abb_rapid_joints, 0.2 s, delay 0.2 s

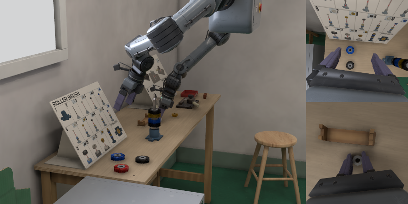R joints 26 46 -73 81 -20 -27 -109, 438 -268 18, 36 14 -92, 36 -93 0, 29. L joints 30 68 -62 125 -48 -47 -66, 398 279 234, 44 -4 -90, -9 -100 0, 93. Torso joints 616. Base. Camera -328 1934 709, 33 -91 -25, -94 -34 0
T_ROB_R: MoveAbsJ [26.3,46.2,-73.4,80.9,-20.2,-26.9,-109.5], vmax, fine, tool0;
T_ROB_R: g_MoveTo 29.2;
T_ROB_L: MoveAbsJ [30.3,67.7,-62.1,124.7,-47.8,-47.0,-66.0], vmax, fine, tool0;
T_ROB_L: g_MoveTo 92.7;
Set_torso [615.5];
Set_base [0.0,0.0,0.0];

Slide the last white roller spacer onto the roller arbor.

T_ROB_R: MoveAbsJ [26.7,47.5,-73.0,83.4,-21.7,-27.8,-108.8], vmax, fine, tool0;
T_ROB_R: g_MoveTo 0.1;
T_ROB_L: MoveAbsJ [30.4,67.6,-62.1,124.6,-47.8,-47.0,-66.0], vmax, fine, tool0;
